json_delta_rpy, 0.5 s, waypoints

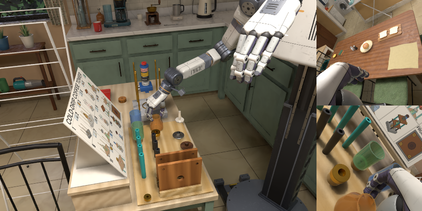R 381 -500 86, -2 -12 -99, 99 -17 0, 41, tips 15 17 125, 24 74 126, 7 74 126, -10 40 66, -22 39 59. L 539 57 562, 0 0 -100, -100 0 0, 96, tips 15 12 123, 21 -106 124, 4 -106 125, -13 -107 122, -28 -104 102. Base. Camera 999 305 773, -53 -67 -52, -76 64 -5

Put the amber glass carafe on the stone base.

{"right": {"position": {"x": -0.4, "y": -0.4, "z": 11.3}, "rotation": {"roll": 0.0, "pitch": 0.1, "yaw": 0.0}, "grip": 0.25, "thumb": {"thumb_x": 0.9, "thumb_y": 18.1, "thumb_z": -3.7}, "index": {"index_x": -1.2, "index_y": -8.8, "index_z": -1.6}, "middle": {"middle_x": -0.6, "middle_y": -8.3, "middle_z": -2.6}, "ring": {"ring_x": 0.0, "ring_y": 0.0, "ring_z": -3.8}, "little": {"little_x": 1.1, "little_y": 0.1, "little_z": -3.1}}, "left": {"position": {"x": 0.1, "y": 0.0, "z": 0.0}}}
